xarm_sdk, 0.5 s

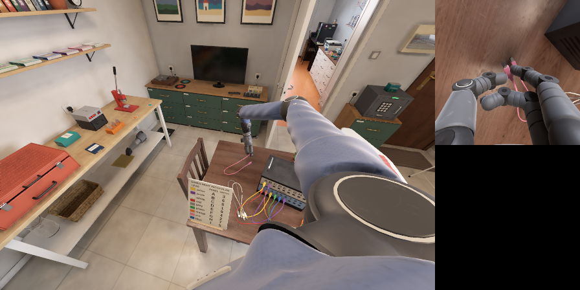R 705 -719 828, -28 -2 -96, -85 47 24, 0, tips 0 -11 167, 15 13 177, -15 -25 119. Base. Camera 127 -55 1737, 61 -39 -69, -54 -84 0
arm.set_servo_cartesian([705.0, -719.1, 827.8, 166.2, -8.6, -117.0])
arm.set_gripper_position(0)
arm.move_thumb(0.0, -10.7, 167.2)
arm.move_index(15.2, 13.4, 177.3)
arm.move_middle(-15.2, -25.4, 119.4)
base.move(0.0, 0.0, 0.0)

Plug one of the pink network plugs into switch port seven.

arm.set_servo_cartesian([706.3, -717.0, 832.6, 166.4, -9.1, -116.4])
arm.move_thumb(0.0, 0.2, 160.9)
arm.move_index(15.2, -2.4, 170.8)
arm.move_middle(-15.2, -25.4, 119.9)
base.move(0.1, 0.0, 0.0)
